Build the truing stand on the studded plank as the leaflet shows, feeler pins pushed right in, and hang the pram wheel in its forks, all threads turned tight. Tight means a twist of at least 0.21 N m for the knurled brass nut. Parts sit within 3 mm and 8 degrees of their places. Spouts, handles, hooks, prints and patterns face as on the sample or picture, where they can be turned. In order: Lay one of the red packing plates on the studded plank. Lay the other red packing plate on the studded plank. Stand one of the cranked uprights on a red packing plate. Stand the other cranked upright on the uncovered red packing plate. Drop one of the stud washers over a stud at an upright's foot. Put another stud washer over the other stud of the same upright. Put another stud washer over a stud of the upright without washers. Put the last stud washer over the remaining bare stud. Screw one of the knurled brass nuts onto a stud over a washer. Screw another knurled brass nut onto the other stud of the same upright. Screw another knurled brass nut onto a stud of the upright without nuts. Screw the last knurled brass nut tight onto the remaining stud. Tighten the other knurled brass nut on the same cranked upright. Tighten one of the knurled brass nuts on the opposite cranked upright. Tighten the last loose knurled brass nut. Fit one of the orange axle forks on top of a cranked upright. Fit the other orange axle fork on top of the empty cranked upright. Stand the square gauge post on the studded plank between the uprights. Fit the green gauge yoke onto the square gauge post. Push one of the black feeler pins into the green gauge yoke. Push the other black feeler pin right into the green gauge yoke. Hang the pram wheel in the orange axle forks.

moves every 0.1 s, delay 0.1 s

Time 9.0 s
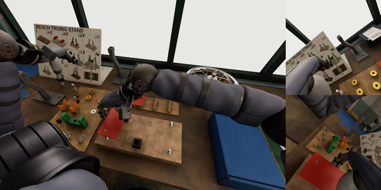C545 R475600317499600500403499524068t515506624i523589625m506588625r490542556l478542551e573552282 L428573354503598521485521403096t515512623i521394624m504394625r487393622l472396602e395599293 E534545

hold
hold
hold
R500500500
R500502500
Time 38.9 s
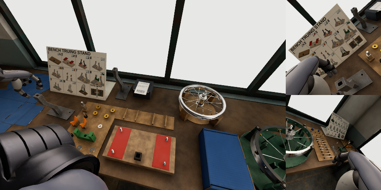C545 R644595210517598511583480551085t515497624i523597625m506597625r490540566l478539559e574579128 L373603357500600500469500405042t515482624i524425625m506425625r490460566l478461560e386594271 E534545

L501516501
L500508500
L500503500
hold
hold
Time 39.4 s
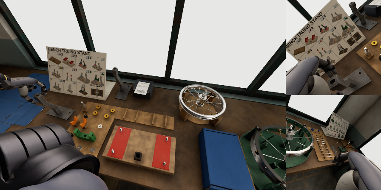C545 R644595210517598511583480551085t515497624i523597625m506597625r490540566l478539559e574579128 L374611357500600500470500405042t515482624i524425625m506425625r490460566l478461560e388598269 E534545

Lt500495500i500505500m500505500
hold
Lt500495500i500505500m500505500
Lt500496500i500505500m500505500
Lt500496500i500505500m500505500
Lt500496500i500505500m500505500
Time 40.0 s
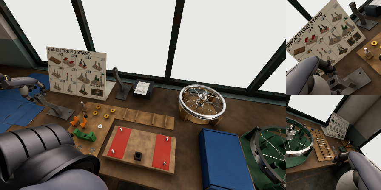C545 R644595210517598511583480551085t515497624i523597625m506597625r490540566l478539559e574579128 L374611357500600500470500405031t515476624i524431625m506431625r490460566l478461560e388598269 E534545

Lt500496500i500505500m500505500
Lt500496500i500505500m500505500
Lt500498500i499500500m500501500
Lt500492498i499503499m500503498r500500499l500500499
Lt501483495i499507498m500507497r500500497l501500497
Lt502477492i499512496m499511495
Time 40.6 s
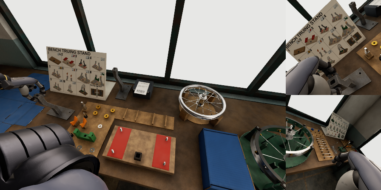C545 R644595210517598511583480551085t515497624i523597625m506597625r490540566l478539559e574579128 L374611357500600500470500405021t515472625i523436626m506436626r490460566l478461560e388598269 E534545

Lt502479493r500500497l501499497
Lt502478493i498513496m499512495r500500497l501499497
Li498512496r500500497
Lr500500497l500500498
hold
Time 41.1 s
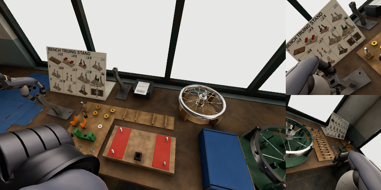C545 R644595210517598511583480551085t515497624i523597625m506597625r490540566l478539559e574579128 L374611357500600500470500405019t515471624i523437625m506437625r490460560l479460554e388598269 E534545

L500492499r500499497l500500498
L501478499500501500500
L506462499501504500500
L515449496501508500500r499499499l500499499e490480511
L526448491501510500500e491482509
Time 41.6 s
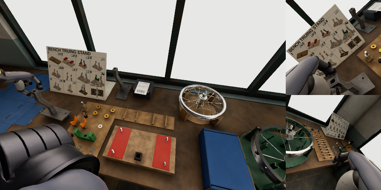C546 R644595210517598511583479551085t515497624i523597625m506597625r490540566l478539559e575579128 L376601357500600500466500406019t515471624i523437625m506437625r490459557l479460552e386595271 E534545

L536457487500511500500
L544469484499513500500r500499499l500499499
L549477483500514499500
L552483482500515499500e498496497
L553487481500516499500e496493494
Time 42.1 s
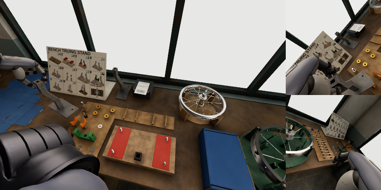C545 R644595210517598511583480551085t515497624i523597625m506597625r490540566l478539559e575579128 L397583349500600501446501416019t515471624i523437625m506437625r490458556l478458551e384590274 E534545

L553489480500516499500e497493498
L554489481500517499500e498496505
L554490482500518499500
L554491482500518499500
L554492481500518499500
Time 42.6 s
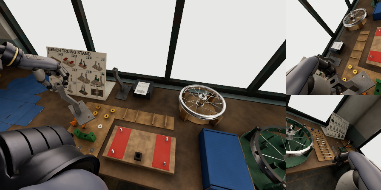C545 R644595210517598511583480551085t515497624i523597625m506597625r490540566l478539559e574579128 L425578339499600501422500437019t515471624i523437625m506437625r490458556l478458551e382587275 E534545

L555493480500518499500
L555495481500518499500
L555497481499518499500
L555499481499518498500
L555500481500518498500
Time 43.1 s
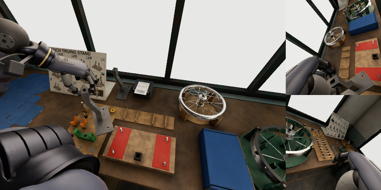C545 R644595210517598511583480551085t515497624i523597625m506597625r490540566l478539559e574579128 L453577329499600500406499466019t515471624i523437625m506437625r490458556l478458551e382581287 E534545

L554502482500517498500
L555503482500516499500
L555503481500516499500
L555503481500515498500
L555504482500514498500
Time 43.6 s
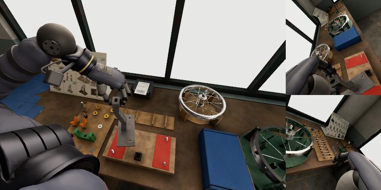C545 R644595210517598511583479551085t515497624i523597625m506597625r490540566l478539559e574579128 L482579318499600500400499496019t515471624i523437625m506437625r490458556l478458551e386564305 E534545

L555505482500513498500t501478492r500499500
L554509482500512498500e541449541
L553514483500510498500e549454538
L543520485500508498500e546464529
L526526492500505498500e531479517
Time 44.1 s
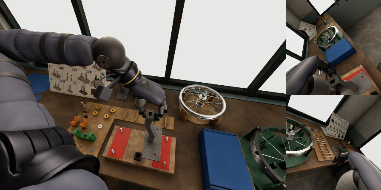C545 R644595210517598511583480551085t515497624i523597625m506597625r490540566l478539559e574579128 L509585309499600500402499518019t515471624i523437625m506437625r490457556l478458551e405536327 E534545

L511522497500503498500e515492508
L502511500
hold
hold
hold
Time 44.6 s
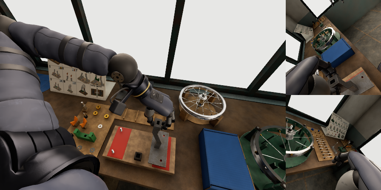C545 R644595210517598511583479551085t515497624i523597625m506597625r490540566l478539559e575579128 L514593307500600500402500522019t515471624i523437625m506437625r490457556l478458551e414531332 E534545

L501498500
L500498500500500499500
L500498501499500497500
L500499501499499494500e491504494
L500500501498499493500
